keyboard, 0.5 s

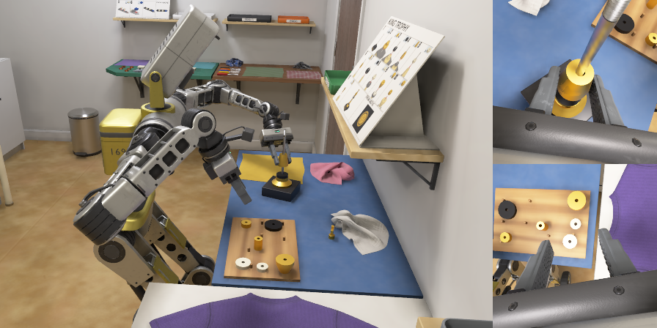R 4 497 952, 48 87 11, 22 0 -98, 55. L 143 624 1442, 23 64 -73, -95 0 -30, 36. Base. Camera 751, 1 41 91, 100 -2 0

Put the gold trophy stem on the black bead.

L> a1 f13 x6
